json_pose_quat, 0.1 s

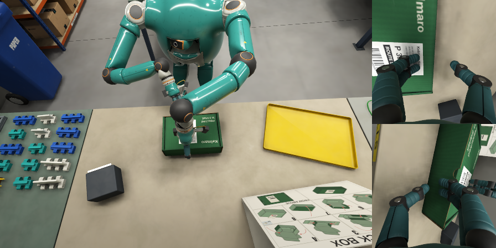R 491 45 48, 62 45 -64, 52 38 77, 18, tips 0 -18 146, 12 17 147, -12 16 146. L 672 108 98, 12 3 -99, 97 20 12, 61, tips 0 42 145, 12 -36 146, -12 -37 146. Base. Camera 909 201 785, -43 -15 -89, -17 98 -9
{"right": {"position": [0.491, 0.045, 0.048], "rotation": [0.191, 0.409, 0.809, 0.376], "gripper": 0.018, "thumb": [0.000, -0.018, 0.146], "index": [0.012, 0.017, 0.147], "middle": [-0.012, 0.016, 0.146]}, "left": {"position": [0.672, 0.108, 0.098], "rotation": [0.038, 0.629, 0.775, 0.049], "gripper": 0.061, "thumb": [0.000, 0.042, 0.145], "index": [0.012, -0.036, 0.146], "middle": [-0.012, -0.037, 0.146]}, "base": [0.000, 0.000, 0.000]}

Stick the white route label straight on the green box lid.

{"right": {"position": [0.492, 0.045, 0.048], "rotation": [0.192, 0.410, 0.808, 0.377], "middle": [-0.012, 0.016, 0.147]}, "left": {"position": [0.652, 0.104, 0.089], "rotation": [0.037, 0.629, 0.775, 0.051], "gripper": 0.069, "index": [0.012, -0.043, 0.147], "middle": [-0.012, -0.046, 0.147]}}
